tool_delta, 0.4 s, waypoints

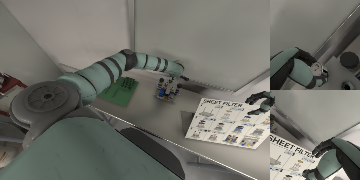R 467 337 160, 0 100 0, 53 0 85, 43, tips 12 12 104, 18 67 105, 3 67 106. L 281 510 475, 0 100 1, -41 1 -91, 33, tips 18 -17 104, 17 -64 105, 3 -63 105. Base. Head 33 54. Camera 673, 0 81 59, 100 0 0

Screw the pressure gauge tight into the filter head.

R500500500500500500501t500500500m500501500 L500501500500500516485t486473490i500521494m502510497 B500500500 E500500
